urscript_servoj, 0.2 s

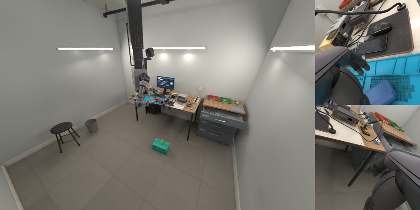R joints -28 12 125 15 -55 2, 340 -280 894, 6 10 -99, 99 10 7, 96, tips 15 -12 123, 26 105 124, 5 106 125, -16 106 122, -40 102 103. L joints -9 18 100 28 -55 -17, 428 339 832, 0 0 -100, -96 29 0, 80, tips 15 0 124, 25 -94 125, 5 -95 125, -11 -40 66, -27 -37 59. Torso joints 567. Base. Camera -290 -1567 1731, 31 83 -47, 94 -35 0
servoj([-0.4883, 0.2126, 2.1835, 0.2637, -0.9635, 0.0316]) # right
rq_move(0) # right
set_thumb([0.015, -0.012, 0.123]) # right
set_index([0.026, 0.105, 0.124]) # right
set_middle([0.005, 0.106, 0.125]) # right
set_ring([-0.016, 0.106, 0.122]) # right
set_little([-0.040, 0.102, 0.103]) # right
servoj([-0.1565, 0.3146, 1.7524, 0.4818, -0.9616, -0.2916]) # left
rq_move(43) # left
set_thumb([0.015, 0.000, 0.124]) # left
set_index([0.025, -0.094, 0.125]) # left
set_middle([0.005, -0.095, 0.125]) # left
set_ring([-0.011, -0.040, 0.066]) # left
set_little([-0.027, -0.037, 0.059]) # left
set_torso([0.567])
set_base([0.000, 0.000, 0.0000])

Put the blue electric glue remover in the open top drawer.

servoj([-0.4886, 0.2135, 2.1837, 0.2639, -0.9635, 0.0321]) # right
servoj([-0.1559, 0.2977, 1.7085, 0.4755, -0.9230, -0.3088]) # left
rq_move(76) # left
set_thumb([0.015, -0.008, 0.124]) # left
set_index([0.024, -0.087, 0.125]) # left
set_middle([0.005, -0.088, 0.125]) # left
set_little([-0.027, -0.038, 0.060]) # left
set_base([0.000, 0.000, 0.0001])
